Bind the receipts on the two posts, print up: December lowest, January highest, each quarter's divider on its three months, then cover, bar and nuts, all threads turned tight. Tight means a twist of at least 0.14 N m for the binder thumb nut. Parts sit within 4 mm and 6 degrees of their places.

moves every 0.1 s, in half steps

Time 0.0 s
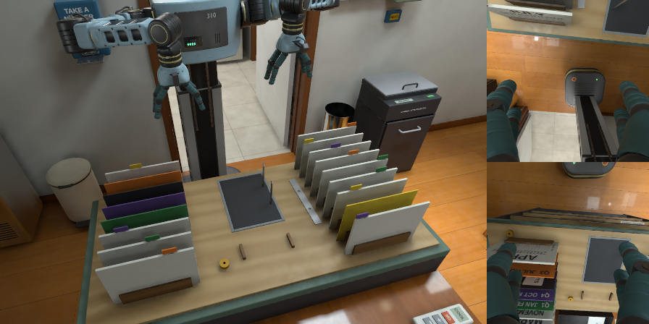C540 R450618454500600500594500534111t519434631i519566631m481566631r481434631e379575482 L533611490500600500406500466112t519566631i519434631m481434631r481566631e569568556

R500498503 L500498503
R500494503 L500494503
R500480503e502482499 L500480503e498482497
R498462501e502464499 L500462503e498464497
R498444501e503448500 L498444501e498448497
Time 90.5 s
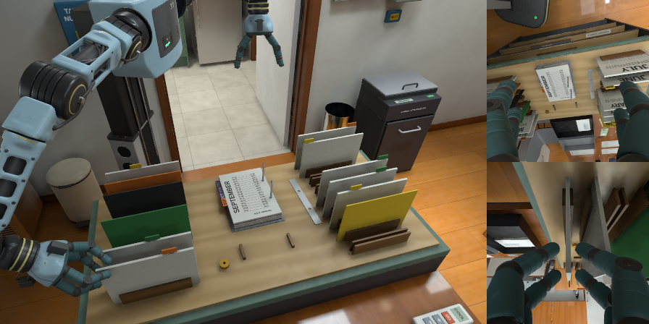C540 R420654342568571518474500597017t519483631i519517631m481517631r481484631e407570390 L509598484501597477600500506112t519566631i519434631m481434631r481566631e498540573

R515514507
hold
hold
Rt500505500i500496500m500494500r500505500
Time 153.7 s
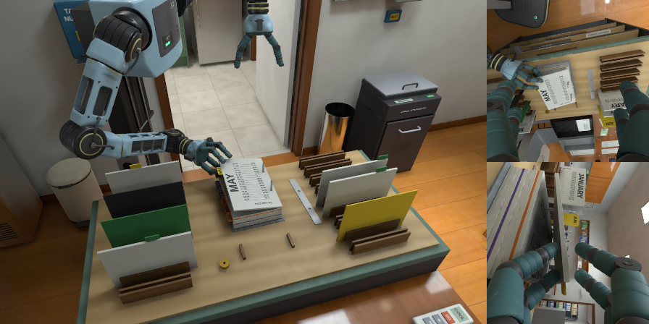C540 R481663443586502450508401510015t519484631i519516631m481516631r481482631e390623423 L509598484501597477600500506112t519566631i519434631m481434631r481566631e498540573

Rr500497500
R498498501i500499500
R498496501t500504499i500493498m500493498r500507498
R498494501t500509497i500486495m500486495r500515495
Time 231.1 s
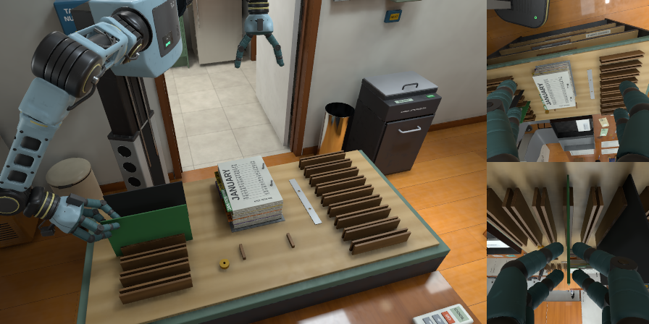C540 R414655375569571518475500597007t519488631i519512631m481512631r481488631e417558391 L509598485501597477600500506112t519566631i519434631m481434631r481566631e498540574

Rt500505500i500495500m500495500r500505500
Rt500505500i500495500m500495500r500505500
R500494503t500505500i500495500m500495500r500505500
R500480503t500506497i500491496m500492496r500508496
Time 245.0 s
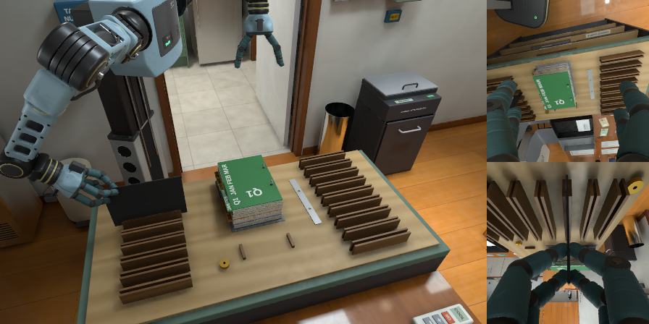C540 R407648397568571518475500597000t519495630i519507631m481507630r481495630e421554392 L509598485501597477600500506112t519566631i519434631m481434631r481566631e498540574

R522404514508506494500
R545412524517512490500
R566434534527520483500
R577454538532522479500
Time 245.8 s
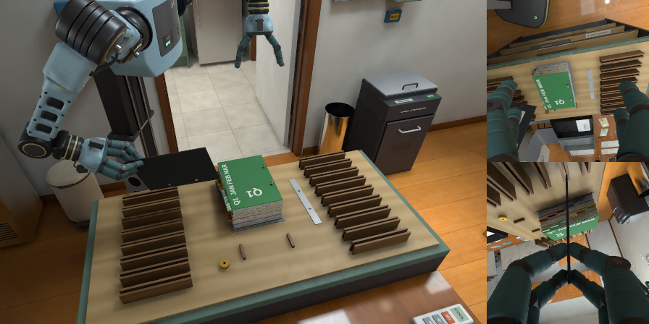C540 R429633407583552520493473596000t519495630i519507631m481507630r481495630e431544397 L509598485501597477600500506112t519566631i519434631m481434631r481566631e498540574

R571506537535522473500
R570510539535522473500
R567514538535522473500
R565514539533524474500
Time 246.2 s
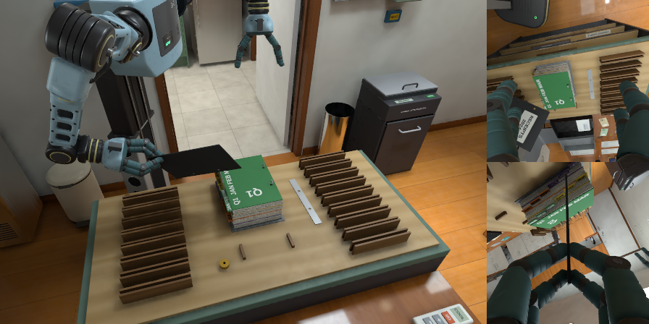C540 R441634413592535518500455589000t519495630i519507631m481507630r481495630e426547395 L509598485501597477600500506112t519566631i519434631m481434631r481566631e498540574

R564516538533524474500
R562516539531526475500
R561518540531526475500
R559518541531526475500
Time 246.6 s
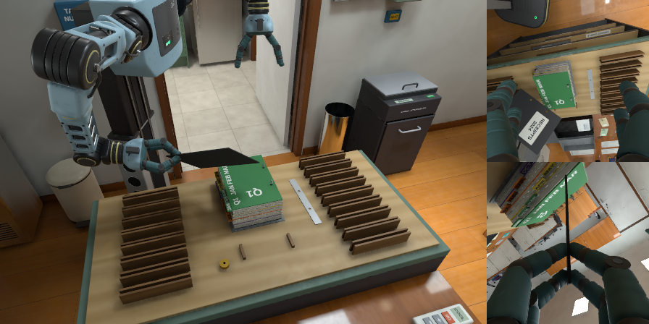C540 R452637419598518508505439579000t519495630i519507631m481507630r481495630e418555392 L509598485501597477600500506112t519566631i519434631m481434631r481566631e498540574

R556518541531526475500
R556518541530528476500
R555518542530528476500
R555516542529530479500
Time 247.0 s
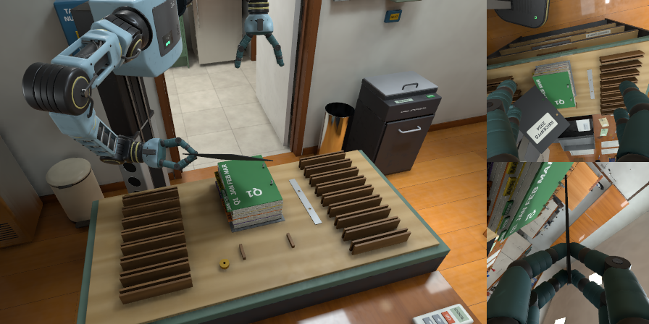C540 R461640425600504494507425566000t519495630i519507631m481507630r481495630e409569390 L509598485501597477600500506112t519566631i519434631m481434631r481566631e498540574

R552516544530530481500t500527480r500540462
R551514547530532483500
R548514547532532487500
R548512547533532491500
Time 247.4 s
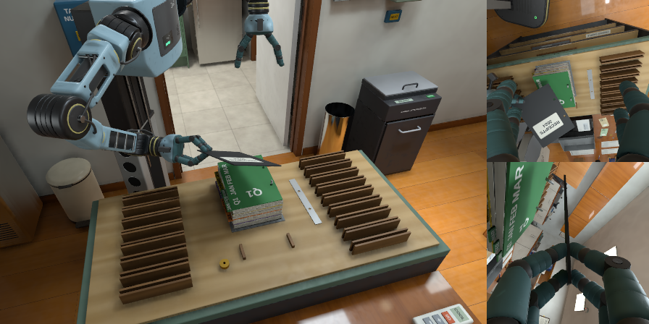C540 R470642432597497475510414550000t519495630i519507631m481507630r481495630e401587394 L509598485501597477600500506112t519566631i519434631m481434631r481566631e498540574

R546510546534532495500
R546508546533532498500
R543506546534532503500
R540504542534530505500
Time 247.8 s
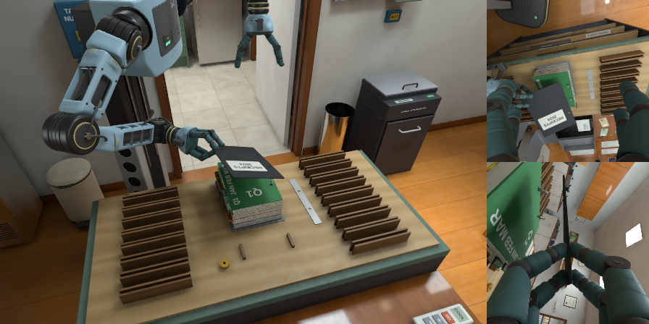C540 R478644438590503457517406529000t519495629i519507631m481507630r481495630e397604402 L509598485501597477600500506112t519566631i519434631m481434631r481566631e498540574

R535504539531526509500
R529504533529522509500
R519514523520514508500
R509524513512508503500t500527482m500459463
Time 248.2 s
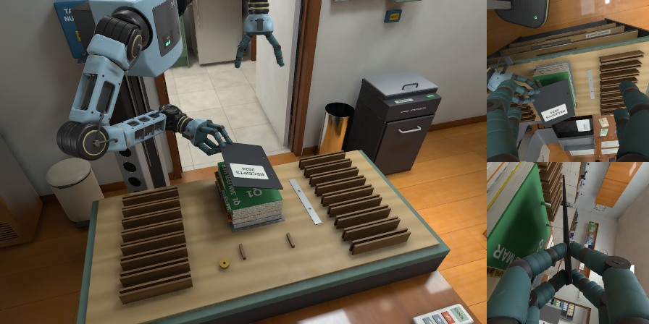C540 R483646443584515448525404512000t519495629i519507631m481507630r481495630e397614410 L509598485501597477600500506112t519566631i519434631m481434631r481566631e498540574

R502522506
hold
hold
hold
hold
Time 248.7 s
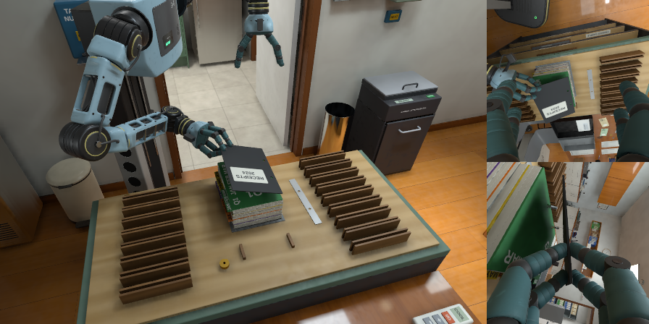C540 R483649443584516447525404511000t519495630i519507631m481507630r481495630e397616412 L509598485501597477600500506112t519566631i519434631m481434631r481566631e498540574

R497506502500496497500
R495514504501494494500
R494516502
R495514504
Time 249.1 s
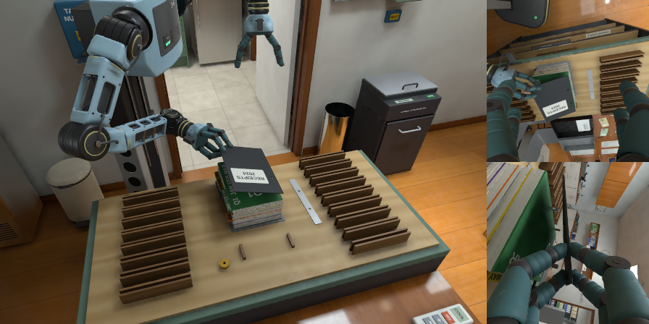C540 R483650444585515449523403511000t519495630i519507631m481507630r481495630e397616411 L509598485501597477600500506112t519566631i519434631m481434631r481566631e498540574

R497512502
R498510504
R500510503
R498510501
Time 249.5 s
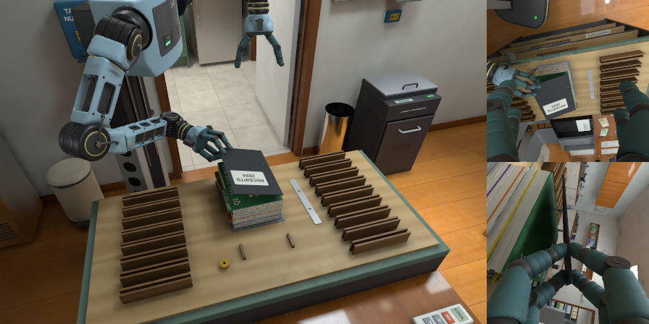C540 R482652444585514450522403511000t519495630i519507631m481507630r481495630e397616412 L509598485501597477600500506112t519566631i519434631m481434631r481566631e498540574

R497514502
R497514502
hold
hold
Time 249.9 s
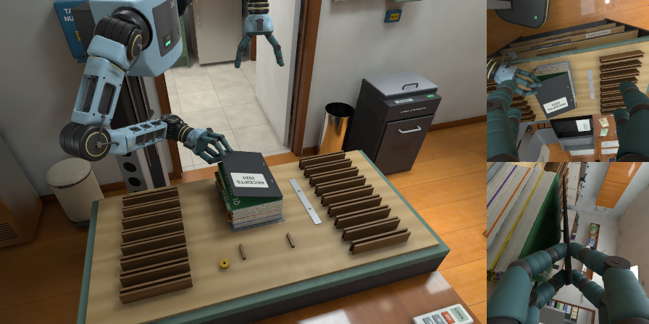C540 R482655444585514450522403511000t519495630i519507631m481507630r481495630e397617412 L509598485501597477600500506112t519566631i519434631m481434631r481566631e498540574

hold
R497500502
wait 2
Rt500514492i500475484m500475484r500524484
Rt500499500i500499500m500501500r500501500
Rt500498500i500502500m500502500r500498500
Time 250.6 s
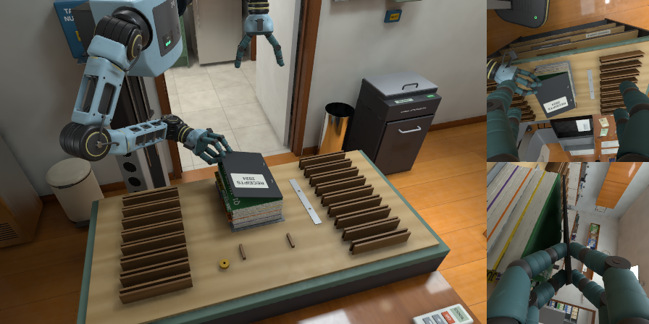C540 R482655444585514450522403511000t519494630i519507631m481507630r481494630e397617412 L509598485501597477600500506112t519566631i519434631m481434631r481566631e498540574

Rt500496500i500504500m500504500r500496500
R500498503t500492500i500508500m500507500r500491500
Rt500491500i500508499m500507500r500490499
Rt500494501i500506500r500491499
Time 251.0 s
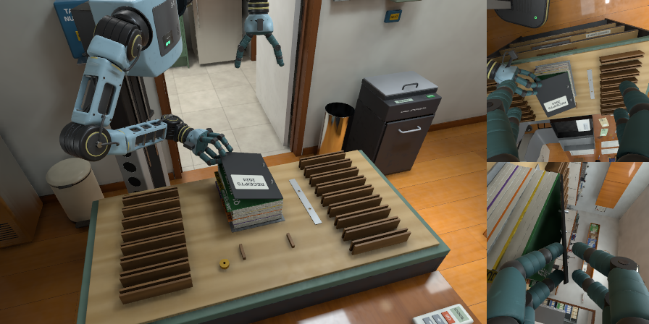C540 R482655444585514450522403511008t519488630i519513631m481513631r481488631e397617413 L509598485501597477600500506112t519566631i519434631m481434631r481566631e498540574

Rr500496500
Rr500500501
R497496502t500502499i500495499m500495499r500505499
Rt500506497i500489496m500489496r500511496
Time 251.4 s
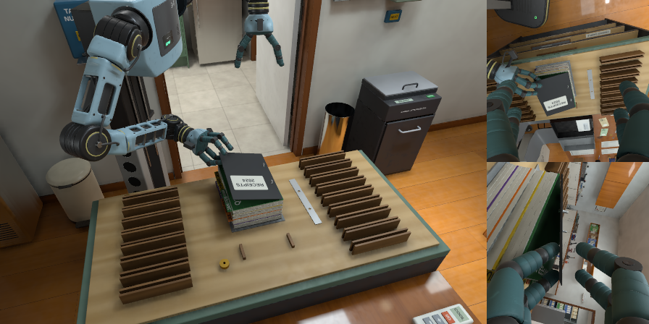C540 R482655444585514450522403511016t519484631i519516631m481516631r481483631e397617413 L509598485501597477600500506112t519566631i519434631m481434631r481566631e498540574

R498494501t500509496i500485494m500485494r500515494
R489496505t500506498i500491496m500491496r500510496
R474496512t500501501i500498500m500497500r500503500
R455498520t500498502i500502502m500501501r500499501
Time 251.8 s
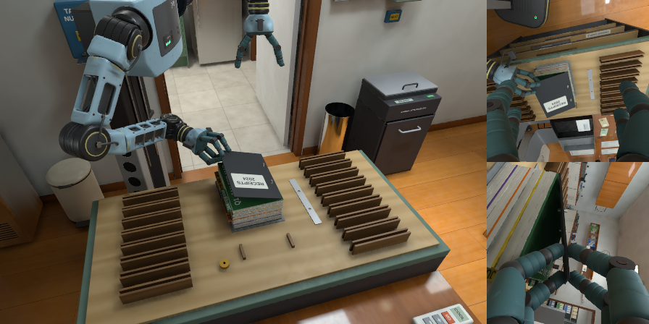C540 R481654444585514450523403511001t519489629i519507627m481507628r481491628e397617412 L509598485501597477600500506112t519566631i519434631m481434631r481566631e498540574

R442498525i500504502m500502501r500498501
R441492520499500496500t500497501i500505502m500505502r500498501
R447482511499498491500t500495501i500509502m500509503r500493502
R456466490500498483500i500507502r500494502
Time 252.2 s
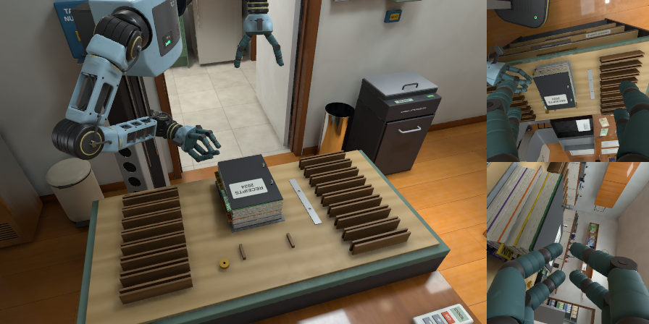C540 R472653447586513450521403511009t519486630i519512630m481511630r481488630e393615413 L509597485501597477600500506112t519566631i519434631m481434631r481566631e498540574

R467448467500498473500
R481436447503500466500
R498434435503502463500
R512444437505504469500m500501500
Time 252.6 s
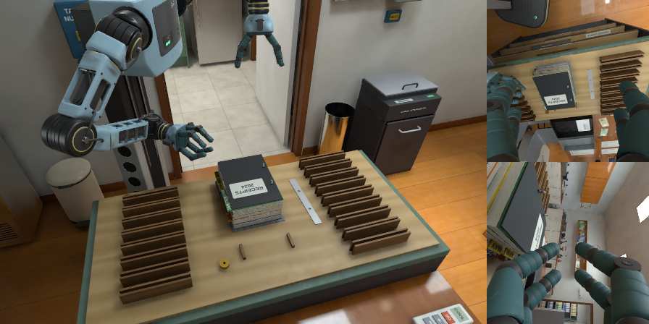C540 R468644440587500451505401509016t519483631i519516631m481516631r481484631e393607406 L509598485501597477600500506112t519566631i519434631m481434631r481566631e498540574

R519460447505506476500
R517476466
R510488483
R504494495
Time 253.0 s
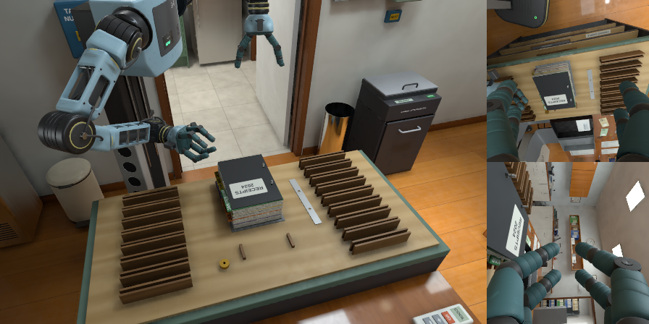C540 R471639432586492449495400507016t519483631i519516631m481516631r481484631e395603402 L509598485501597477600500506112t519566631i519434631m481434631r481566631e498540574

hold
R498498501
hold
Ri500501500r500499500
Rt500493502i500508502m500507502r500492502
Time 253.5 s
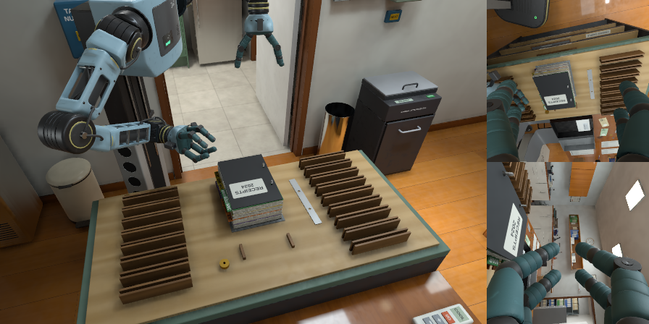C540 R471639432585492449495400507017t519483631i519517631m481517631r481483631e395603402 L509598485501597477600500506112t519566631i519434631m481434631r481566631e498540574

Rt500477504i500523504m500523504r500477504
Rt500464503i500539503m500539503r500461503
Rt500459498i500542498m500543498r500458498
Rt500471496i500532496m500532496r500468496
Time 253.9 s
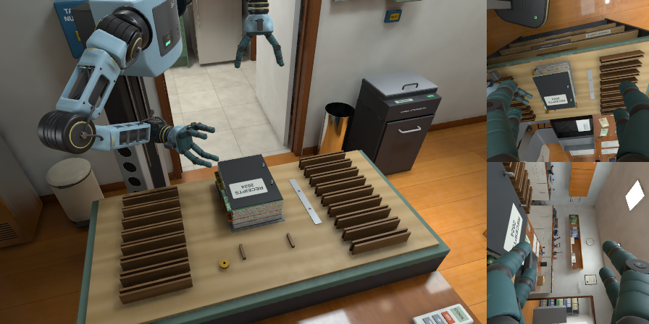C540 R471639432585492449495400507093t519444634i519554634m481554634r481446634e395603402 L509598485501597477600500506112t519566631i519434631m481434631r481566631e498540574

hold
hold
hold
Rt500499500
B506503500
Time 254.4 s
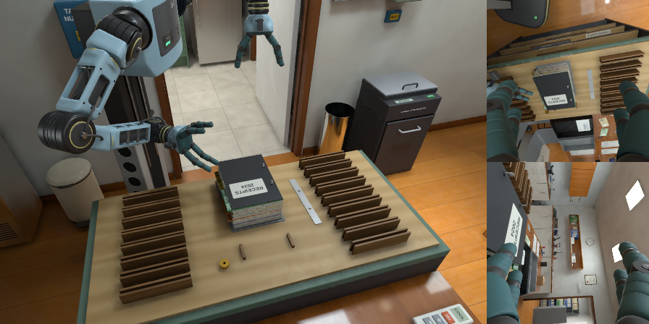C540 R471639432585492449495400507111t519434631i519566631m481566631r481434631e395603402 L509598485501597477600500506112t519566631i519434631m481434631r481566631e498540574

B516507500
B527512500
R509500506500500500500 B537516500
B546521500
